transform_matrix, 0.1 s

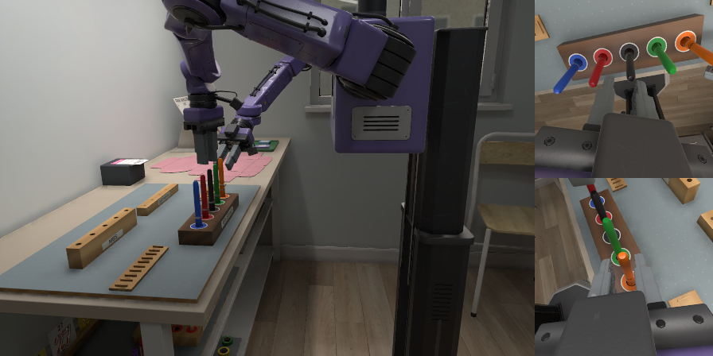R 423 -115 938, 22 79 -58, 96 -27 0, 26. L 428 16 984, 0 0 -100, -38 -92 0, 24. Base. Camera 158 915 1183, 13 -96 -26, -99 -13 -3
right matrix: 0.157 0.962 0.222 0.423 0.554 -0.272 0.787 -0.115 0.817 -0.001 -0.576 0.938; gripper: 0.026
left matrix: 0.923 -0.385 -0.003 0.428 -0.385 -0.923 -0.002 0.016 -0.001 0.003 -1.000 0.984; gripper: 0.024
base: 0.000 0.000 0.000

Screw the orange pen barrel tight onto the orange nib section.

right matrix: 0.157 0.962 0.222 0.423 0.554 -0.272 0.787 -0.115 0.817 0.000 -0.576 0.933
left matrix: 0.936 -0.353 -0.003 0.428 -0.353 -0.936 -0.002 0.011 -0.002 0.003 -1.000 0.985
